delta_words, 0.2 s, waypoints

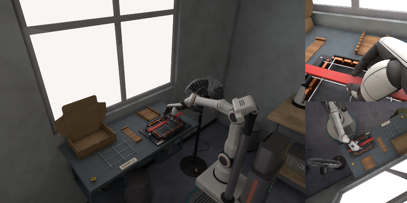R 110 1015 1400, -43 83 -35, -65 -1 76, 8, tips 23 46 176, 24 86 178, 9 64 89, -15 61 79, -31 59 72. Base. Camera 1101, 0 51 86, 100 0 0

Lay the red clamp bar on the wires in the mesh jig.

R down 4 close 8t506537485i506465484m500500501r500500500l501499501
